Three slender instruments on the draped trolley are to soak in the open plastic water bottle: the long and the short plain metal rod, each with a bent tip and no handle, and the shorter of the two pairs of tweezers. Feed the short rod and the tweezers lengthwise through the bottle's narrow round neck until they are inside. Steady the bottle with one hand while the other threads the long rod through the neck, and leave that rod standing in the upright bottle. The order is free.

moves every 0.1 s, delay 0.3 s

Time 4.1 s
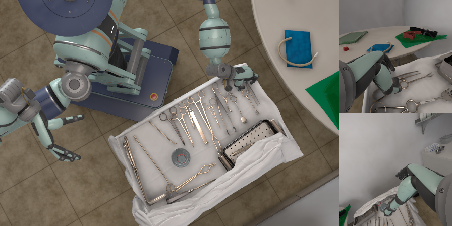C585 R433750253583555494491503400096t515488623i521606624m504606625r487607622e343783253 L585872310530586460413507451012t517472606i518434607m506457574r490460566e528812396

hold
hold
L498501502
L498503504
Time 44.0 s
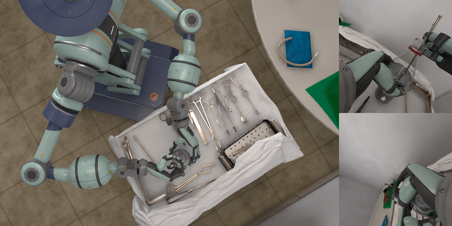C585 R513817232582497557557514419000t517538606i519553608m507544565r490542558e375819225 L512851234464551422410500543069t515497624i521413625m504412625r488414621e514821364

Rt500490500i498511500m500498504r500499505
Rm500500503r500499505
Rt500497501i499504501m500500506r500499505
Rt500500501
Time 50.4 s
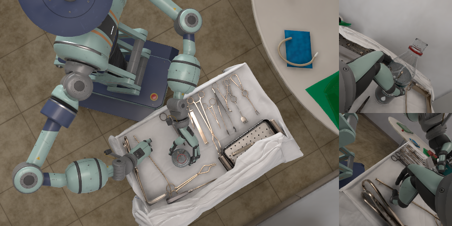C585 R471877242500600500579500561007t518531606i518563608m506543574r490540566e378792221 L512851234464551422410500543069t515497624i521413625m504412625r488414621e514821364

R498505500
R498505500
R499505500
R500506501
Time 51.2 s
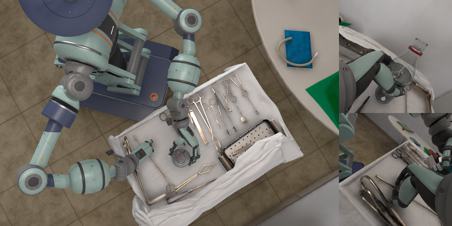C585 R472882242500600500579500561007t518531606i518562608m506543574r490540566e381794220 L512851234464551422410500543069t515497624i521413625m504412625r488414621e514821364

Rt500500501i499504502
R498499499
Ri500501501
hold
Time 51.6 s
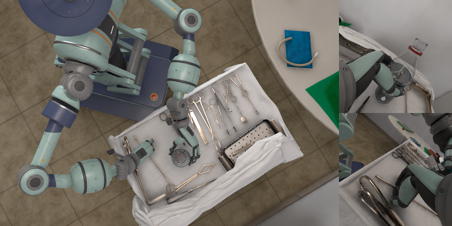C585 R472882242500600500579500562007t518531606i518562607m506543574r490540566e381794220 L512851234464551422410500543069t515497624i521413625m504412625r488414621e514821364

hold
R498501500
Rt500502500i500499500
Rt500505500i500495500
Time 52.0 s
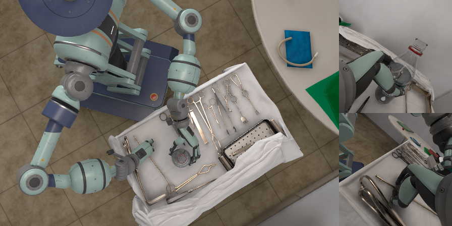C585 R472882242500600500579500562007t518531606i518563608m506543574r490540566e381794220 L512851234464551422410500543069t515497624i521413625m504412625r488414621e514821364

hold
R498501500i501495500
Ri501496500
Rt500501500i501496501
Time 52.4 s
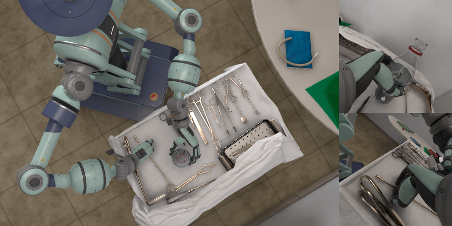C585 R472882242500600500579500561003t518534606i518560607m506543574r490540566e381794220 L512851234464551422410500543069t515497624i521413625m504412625r488414621e514821364

Rt500502500i500496501
Rt500503500i500496500
Rt500503500i500496500
Rt500499500i500499500
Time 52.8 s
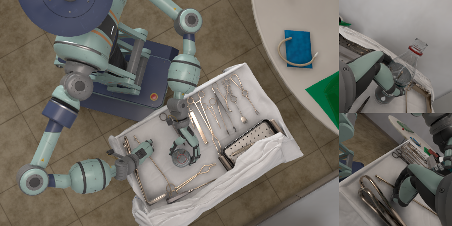C585 R472882242500600500579500561000t518537606i519555608m506543574r490540566e381794220 L512851234464551422410500543069t515497624i521413625m504412625r488414621e514821364

Rt500502498i500497498m500500499r500500499
R498499499t501504498i501496498m500500498r500500498
R498496499
R498492500m500500498
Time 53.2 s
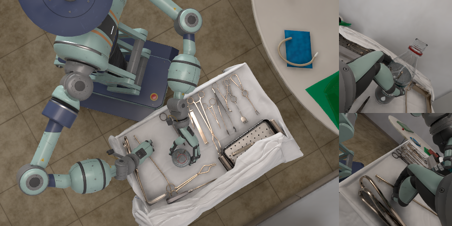C585 R472882242500600500579500561000t518537606i519553607m506543574r490540566e381794220 L512851234464551422410500543069t515497624i521413625m504412625r488414621e514821364

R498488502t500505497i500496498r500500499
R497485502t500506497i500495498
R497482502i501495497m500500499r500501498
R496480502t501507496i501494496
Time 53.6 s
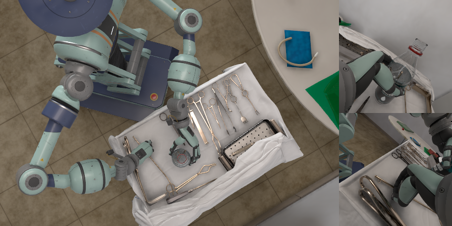C585 R471879242500600500579500562000t518538606i519553607m507544571r490540564e380793220 L512851234464551422410500543069t515497624i521413625m504412625r488414621e514821364

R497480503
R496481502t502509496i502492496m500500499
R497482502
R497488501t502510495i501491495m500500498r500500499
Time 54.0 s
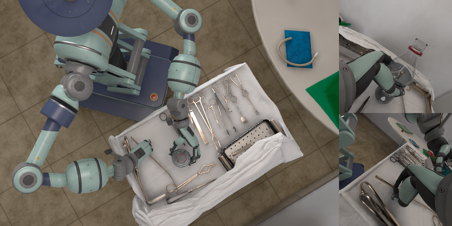C585 R471872243500600500579500561000t517538606i519553608m507544571r490541562e376791222 L512851234464551422410500543069t515497624i521413625m504412625r488414621e514821364

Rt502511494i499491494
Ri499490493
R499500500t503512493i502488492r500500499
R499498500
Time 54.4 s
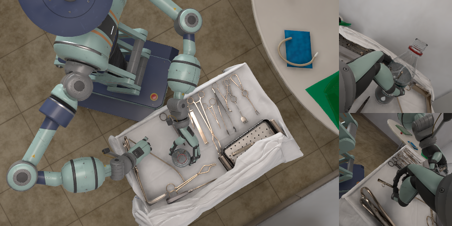C585 R470867243500600500579500561000t517539607i521552608m507544569r490541561e374789223 L512851234464551422410500543069t515497624i521413625m504412625r488414621e514821364

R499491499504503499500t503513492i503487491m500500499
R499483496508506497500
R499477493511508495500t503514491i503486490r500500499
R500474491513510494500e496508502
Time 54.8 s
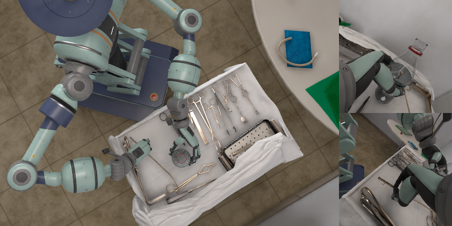C585 R470865243500600502580498560000t517539607i519553609m507544568r490541560e373789224 L512851234464551422410500543069t515497624i521413625m504412625r488414621e514821364

R502472490515510495500t503515490i503485489m500501499e498510500
R503471490515510495500e500509499
R503470489515510495500t503517489i503484488e500507499
R503469490515511495500e503507498
